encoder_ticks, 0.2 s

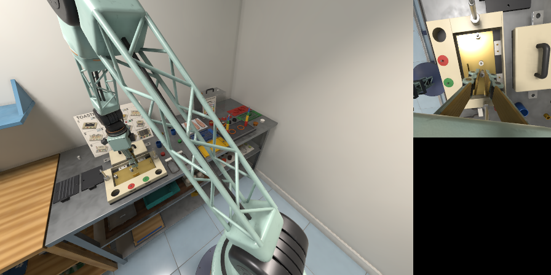R joints -16 41 107 0 33 -58, 746 210 86, 0 0 -100, 96 -26 0, 15. Torso joints 154. Base. Camera 49 161 743, 63 -44 -64, -57 -82 0
1862,2510,3264,2046,2422,1386,15,154,0,0,2048

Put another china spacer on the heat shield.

1862,2521,3268,2046,2406,1386,12,154,0,0,2048
